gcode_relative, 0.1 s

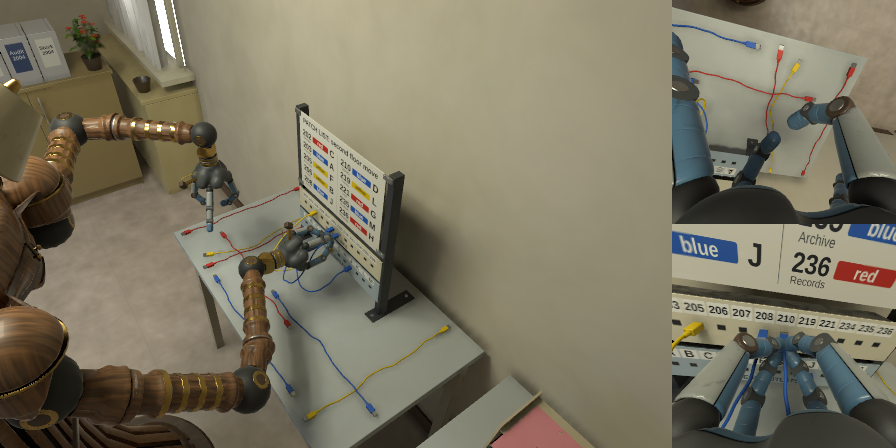R 833 225 985, 99 15 -5, 9 -79 -60, 2, tips 0 -10 176, 12 0 177, 0 12 177, -11 -1 177. L 532 514 1018, 0 0 -100, -92 38 0, 21, tips 0 20 163, 146 0 158, 0 -20 163, -146 0 158. Base. Camera 358 -826 2049, 33 68 -65, 91 -42 2

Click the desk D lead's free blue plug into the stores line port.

T1 G91 G1 X3.0 Y0.3 Z0.1 A0.0 B0.0 C0.0 S0.0
T1 M100 (thumb) 0.0 1.5 -1.0
T1 M100 (index) -2.0 -0.5 -1.5
T1 M100 (middle) 0.0 -2.0 -2.0
T1 M100 (ring) 2.0 0.0 -1.5
T2 G91 G1 X-0.4 Y-0.2 Z0.3 A0.0 B0.0 C0.0 S21.1
